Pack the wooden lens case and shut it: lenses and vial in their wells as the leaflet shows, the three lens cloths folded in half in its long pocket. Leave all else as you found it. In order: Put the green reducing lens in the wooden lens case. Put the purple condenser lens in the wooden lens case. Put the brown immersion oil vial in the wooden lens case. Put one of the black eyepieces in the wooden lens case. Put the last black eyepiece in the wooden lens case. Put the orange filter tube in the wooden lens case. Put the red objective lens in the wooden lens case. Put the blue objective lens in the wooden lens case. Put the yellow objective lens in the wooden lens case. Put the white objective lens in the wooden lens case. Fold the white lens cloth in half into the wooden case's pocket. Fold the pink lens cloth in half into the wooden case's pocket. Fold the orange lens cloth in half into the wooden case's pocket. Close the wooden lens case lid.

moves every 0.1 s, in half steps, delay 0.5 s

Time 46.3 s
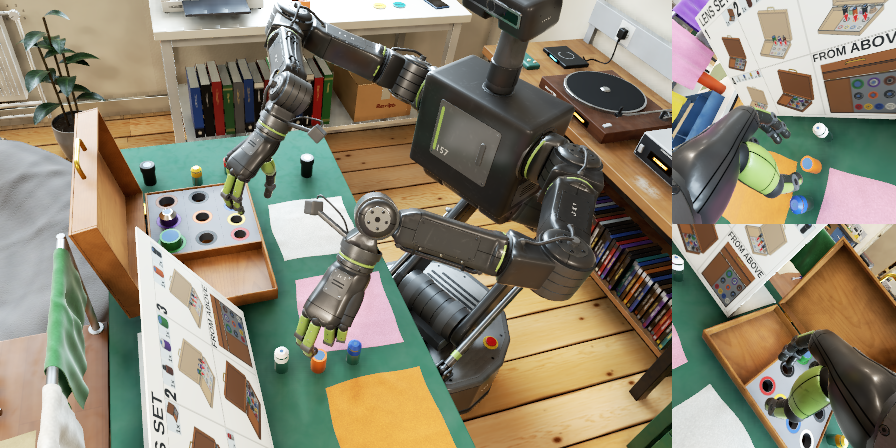C544 R476681450499600499426499433055t515512624i524582626m507582626r490540566l479539559e484633543 L508689377500600500554500584050t515486624i524421626m506421625r490460566l479461559e598652388

R584496486502492499500
R584494486502492499500
R584494486500490500500
R584498486500492500500e522478453
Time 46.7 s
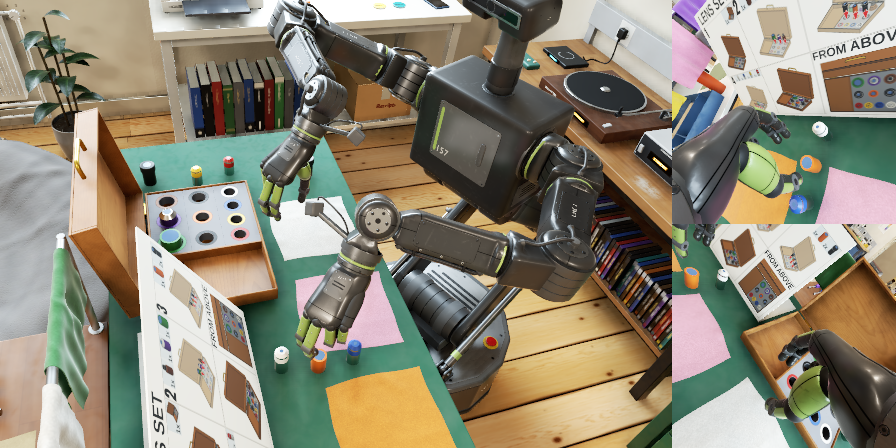C544 R494681447500600499431499428055t515512624i524582626m507582626r490540566l479539559e487628537 L508689377500600500554500584050t515486624i524421626m506421625r490460566l479461559e598652388

R582504487502494499500e525478450
R569516489e520490453
R544530494499498498500e510504465
R521536497
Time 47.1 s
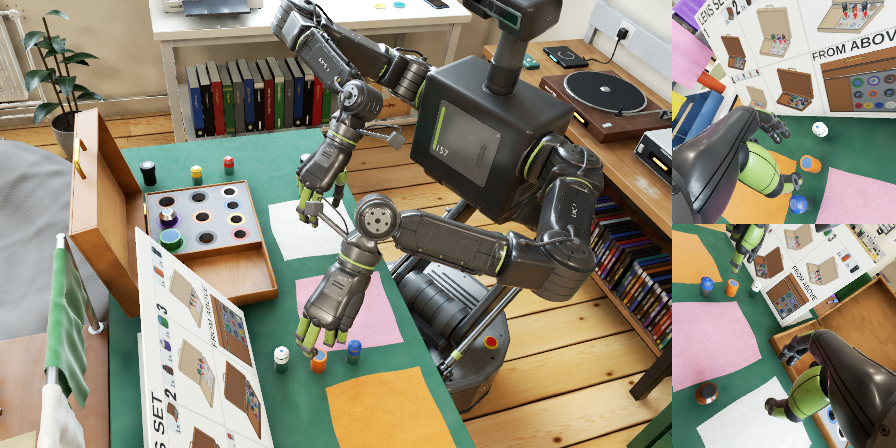C544 R511680443499600500436500424055t515512624i524582626m507582626r490540566l479539559e490625528 L508689377500600500554500584050t515486624i524421626m506421625r490460566l479461559e598652389

R507528501
R502518504
hold
hold
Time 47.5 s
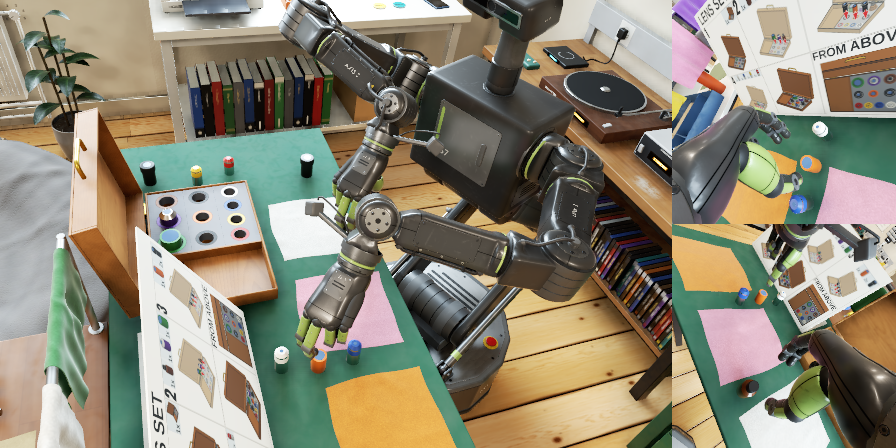C544 R527683440499600500438500421055t515512624i524582626m507582626r490540566l479539559e494622519 L508689377500600500554500584050t515486624i524421626m506421625r490460566l479461559e598652389

hold
hold
hold
R499498503 L501496502
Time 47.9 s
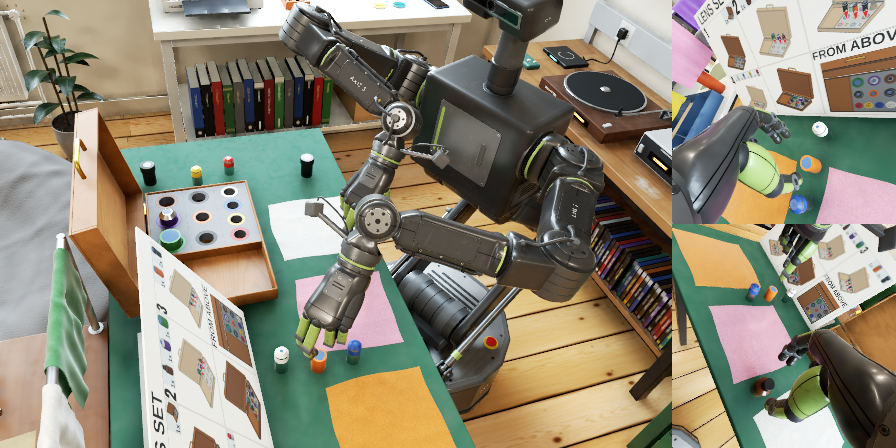C544 R528689440500600500439500421055t515512624i524582626m507582626r490540566l479539559e494624517 L508689377500600500554500584050t515486624i524421626m506421625r490460566l479461559e598652389

L502494504
R499500503
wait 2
R498506501
R496514502
R495526503
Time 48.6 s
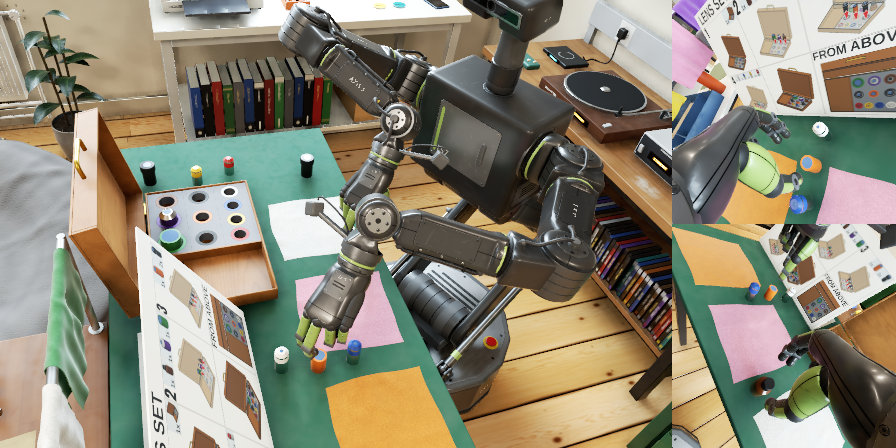C544 R528688440500600500439500421055t515512624i524582626m507582626r490540566l479539559e494624517 L508688377500600500554500584050t515486624i524421626m506421625r490460566l479461559e598652388

R496536505
R497544504
R499544503
R501538502e498516488
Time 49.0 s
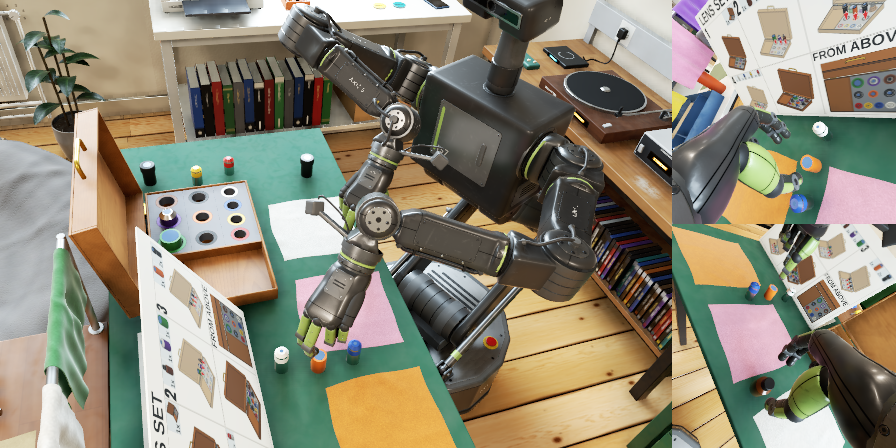C544 R528690440500600500439500421055t515512624i524582626m507582626r490540566l479539559e493625517 L508688377500600500554500584050t515486624i524421626m506421625r490460566l479461559e598652388

R501530502
R501522502 L501498502
R501514502
hold
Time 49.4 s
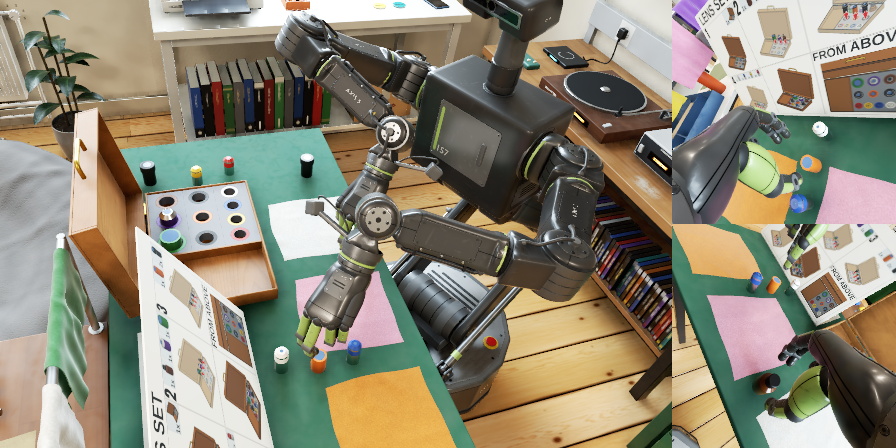C544 R526698441500600500439500421055t515512624i524582626m507582626r490540566l479539559e491630515 L508688377500600500554500584050t515486624i524421626m506421625r490460566l479461559e598652388

hold
hold
Rt500505500i500495500m500494500
hold
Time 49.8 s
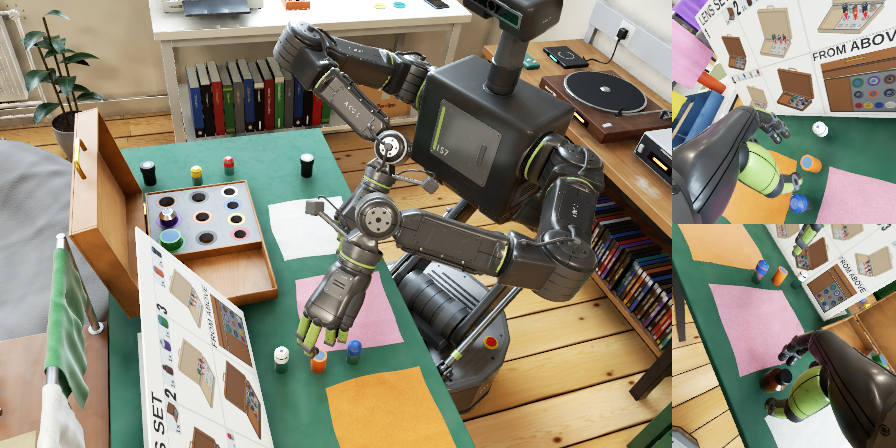C544 R526704440500600500439500421055t515512624i524582626m507582626r490540566l479539559e491633513 L508689377500600500554500584050t515486624i524421626m506421625r490460566l479461559e598652388

Rt500505500i500495500m500494500
Rt500504500i500494500m500494500
Rt500504500i500494500m500494500
Rt500504500i500494500m500494500
Rt500504500i500494500m500494500
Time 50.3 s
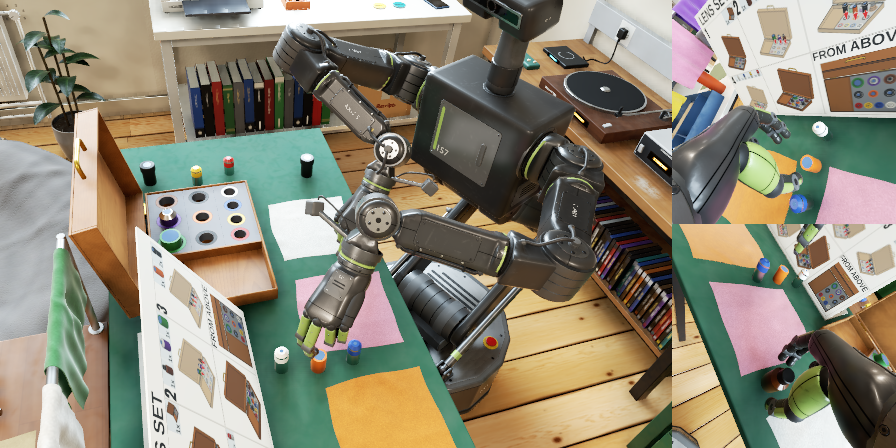C544 R526705440500600500439500421050t515514625i524579626m507579626r490540566l479539559e491633513 L508689377500600500554500584050t515486624i524421626m506421625r490460566l479461559e598652388

Rt499504500i500494500m500494500
Rt499505500i500494500m500494500
Rt500505500i500494500m500494500
Rt500502499i500498499m500498499
